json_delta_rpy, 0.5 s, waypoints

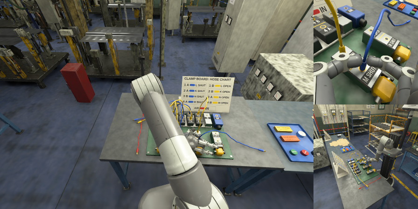R 434 -258 94, 26 -87 -42, -94 -32 8, 6, tips 0 -18 157, 30 113 167, 0 11 158, -30 111 168. Base. Head -13 45. Camera 21 138 904, 69 -16 -71, -22 -97 0

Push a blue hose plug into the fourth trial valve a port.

{"arm": {"position": {"x": -16.5, "y": -32.5, "z": 71.5}, "rotation": {"roll": 10.7, "pitch": 4.2, "yaw": -4.2}, "grip": 0.18, "thumb": {"thumb_x": 0.0, "thumb_y": -8.0, "thumb_z": 0.3}, "index": {"index_x": 0.0, "index_y": 11.5, "index_z": -9.5}, "middle": {"middle_x": 0.0, "middle_y": 14.0, "middle_z": 2.0}, "ring": {"ring_x": 0.0, "ring_y": 14.3, "ring_z": -11.9}}, "base": {"forward": 0.1, "left": 0.0, "turn_left": 0.0}}
